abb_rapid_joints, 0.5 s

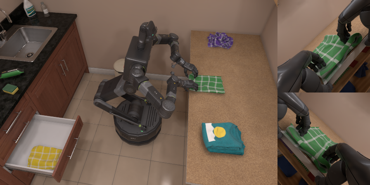R joints 90 45 -99 134 15 -69 85, 472 -70 824, 35 13 -93, 87 32 37, 49, tips 15 16 124, 21 80 126, 3 81 125, -13 81 122, -27 80 109. L joints 67 44 -74 134 14 -74 68, 471 72 824, 35 -12 -93, -87 31 -37, 50, tips 15 -16 124, 21 -80 125, 4 -82 125, -13 -78 122, -28 -80 110. Torso joints 182. Base. Camera 307 -1272 2130, -14 64 -76, 98 18 -3
T_ROB_R: MoveAbsJ [89.6,45.3,-99.0,133.7,14.7,-69.4,85.1], vmax, fine, tool0;
T_ROB_R: g_MoveTo 49.4;
T_ROB_R: Set_thumb [15.1,16.0,124.4];
T_ROB_R: Set_index [20.9,79.9,125.7];
T_ROB_R: Set_middle [3.5,80.9,125.2];
T_ROB_R: Set_ring [-12.6,81.4,121.7];
T_ROB_R: Set_little [-27.4,80.0,109.5];
T_ROB_L: MoveAbsJ [66.8,44.4,-74.4,134.0,14.1,-74.4,67.7], vmax, fine, tool0;
T_ROB_L: g_MoveTo 49.9;
T_ROB_L: Set_thumb [14.9,-15.9,124.1];
T_ROB_L: Set_index [21.4,-79.9,125.4];
T_ROB_L: Set_middle [3.8,-81.7,124.9];
T_ROB_L: Set_ring [-12.5,-77.8,121.8];
T_ROB_L: Set_little [-27.7,-80.0,109.5];
Set_torso [181.6];
Set_base [0.0,0.0,0.0];

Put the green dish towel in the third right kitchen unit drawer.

T_ROB_R: MoveAbsJ [86.4,45.6,-99.9,136.3,5.8,-71.7,87.7], vmax, fine, tool0;
T_ROB_R: g_MoveTo 33.7;
T_ROB_R: Set_thumb [15.2,23.8,124.2];
T_ROB_R: Set_index [20.8,70.2,125.6];
T_ROB_R: Set_middle [4.2,73.4,125.4];
T_ROB_R: Set_ring [-12.6,80.4,121.8];
T_ROB_R: Set_little [-27.4,72.2,109.4];
T_ROB_L: MoveAbsJ [64.6,45.4,-76.4,136.5,6.4,-73.5,70.4], vmax, fine, tool0;
T_ROB_L: g_MoveTo 36.2;
T_ROB_L: Set_thumb [14.9,-20.4,124.6];
T_ROB_L: Set_index [20.6,-70.4,125.8];
T_ROB_L: Set_middle [3.7,-71.1,125.9];
T_ROB_L: Set_ring [-12.5,-68.9,121.9];
T_ROB_L: Set_little [-27.7,-73.2,109.5];
Set_base [-0.1,0.0,0.0];
